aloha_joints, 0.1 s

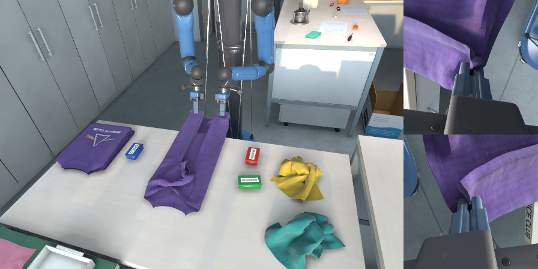R joints -31 -17 124 -9 -92 -61, 359 -88 851, 31 0 -95, 95 0 31, 5. L joints -37 -16 123 -11 -93 -55, 349 66 850, 31 0 -95, -95 -1 -31, 5. Torso joints 697. Base. Camera 1544 420 1713, -72 -30 -63, -32 94 -8
[-0.640, -0.276, 2.155, -0.183, -1.625, -0.957, 0.05, -0.541, -0.291, 2.168, -0.155, -1.606, -1.057, 0.05, 0.697, 0.000, 0.000, 0.000]

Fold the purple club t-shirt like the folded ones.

[-0.702, -0.326, 2.192, -0.209, -1.609, -0.897, 0.07, -0.595, -0.350, 2.208, -0.179, -1.580, -1.003, 0.07, 0.697, 0.000, 0.000, 0.000]
